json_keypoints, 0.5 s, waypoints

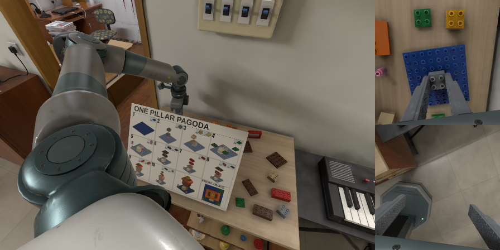R 431 -294 1104, 0 0 -100, 0 -100 0, 128. L 480 622 831, 0 0 -100, 75 66 0, 30. Base. Head 52 45. Camera 103 65 1475, 43 56 -71, 79 -61 0
{"right": {"points": [431.7, -293.7, 1224.1, 431.4, -219.6, 1104.2, 431.4, -367.6, 1104.1]}, "left": {"points": [479.7, 622.0, 951.4, 499.0, 638.8, 831.4, 461.3, 605.5, 831.3]}, "base": [0.0, 0.0, 0.000], "head": [0.916, 0.784]}

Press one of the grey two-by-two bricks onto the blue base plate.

{"right": {"points": [431.8, -293.4, 1224.2, 431.6, -219.4, 1104.2, 431.5, -367.4, 1104.2]}, "left": {"points": [478.2, 621.1, 939.8, 485.7, 628.4, 819.8, 470.4, 614.9, 819.8]}, "base": [-0.2, 0.2, 0.000], "head": [0.915, 0.783]}
